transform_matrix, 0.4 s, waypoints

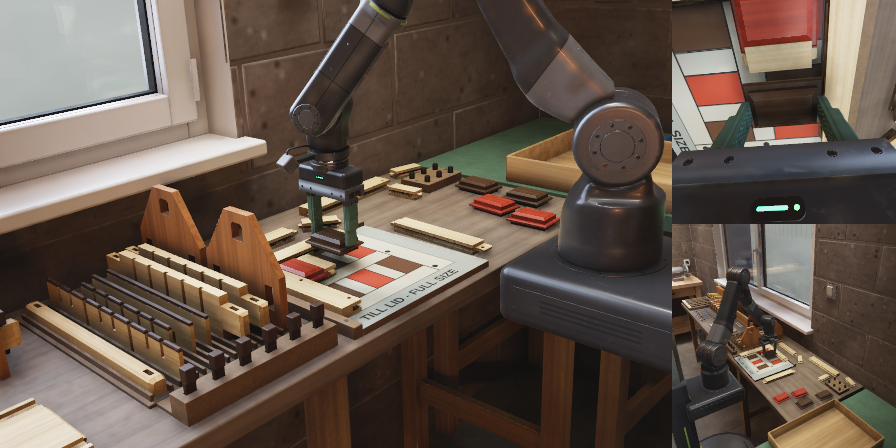R 486 149 867, 0 0 -100, 100 -1 0, 71. Base. Camera -434 1043 1359, 67 -66 -35, -71 -70 -6
matrix: 0.005 1.000 0.002 0.486 1.000 -0.005 0.001 0.149 0.001 0.002 -1.000 0.867; gripper: 0.071
base: 0.000 0.000 0.000

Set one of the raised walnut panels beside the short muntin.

matrix: 0.005 1.000 0.001 0.486 1.000 -0.005 0.002 0.153 0.002 0.001 -1.000 0.838; gripper: 0.061
